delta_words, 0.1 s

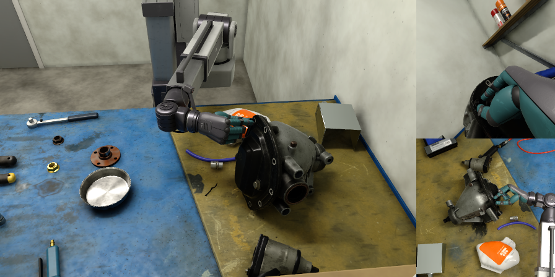R 113 572 674, 95 19 27, 32 -34 -89, 0, tips 14 36 122, 16 59 122, 6 35 81, -9 31 74, -18 31 64. Camera 1703, 0 69 73, 100 0 0

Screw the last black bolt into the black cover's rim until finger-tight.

R up 1 away 1 open 2t501495500i499506501m500500500r500500500l500500499
